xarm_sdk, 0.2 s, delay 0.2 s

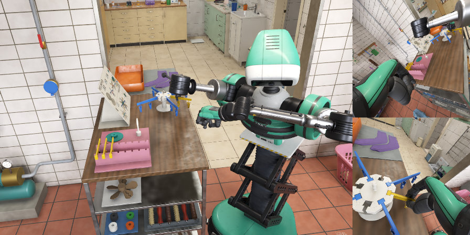R 7 -663 94, 3 -27 -96, -97 -25 4, 1, tips 14 38 124, 24 53 125, 8 55 126, -10 43 56, -22 42 51. L 454 -80 305, 0 -36 -93, -2 93 -36, 0, tips 21 -44 80, 17 -48 124, 6 -44 74, -10 -40 66, -22 -39 60. Base. Camera 1230 525 907, -62 -61 -49, -69 72 -4
right.set_servo_cartesian([6.5, -662.8, 94.4, 177.9, -15.6, -75.1])
right.set_gripper_position(11)
right.move_thumb(13.9, 38.0, 124.0)
right.move_index(24.2, 53.1, 124.8)
right.move_middle(8.3, 55.5, 125.7)
right.move_ring(-9.8, 42.8, 55.7)
right.move_little(-21.6, 42.0, 50.6)
left.set_servo_cartesian([453.7, -79.8, 304.6, -159.0, -0.5, -179.1])
left.set_gripper_position(0)
left.move_thumb(20.7, -43.9, 80.3)
left.move_index(17.2, -47.6, 124.5)
left.move_middle(5.8, -43.7, 74.3)
left.move_ring(-9.9, -40.0, 66.4)
left.move_little(-22.1, -38.6, 59.7)
base.move(0.0, 0.0, 0.0)

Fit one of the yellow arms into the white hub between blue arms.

right.set_servo_cartesian([8.7, -661.6, 94.0, 178.5, -15.5, -76.9])
right.set_gripper_position(62)
right.move_thumb(14.8, 34.4, 124.3)
right.move_index(24.4, 57.1, 125.0)
right.move_middle(10.4, 58.6, 125.3)
right.move_ring(-10.2, 42.4, 56.0)
right.move_little(-21.4, 41.6, 50.9)
left.set_servo_cartesian([452.8, -79.7, 305.1, -159.0, -0.5, -179.1])
left.move_thumb(20.6, -44.3, 80.2)
left.move_index(17.5, -48.3, 124.4)
left.move_middle(5.9, -43.1, 74.5)
left.move_ring(-9.9, -40.0, 66.3)
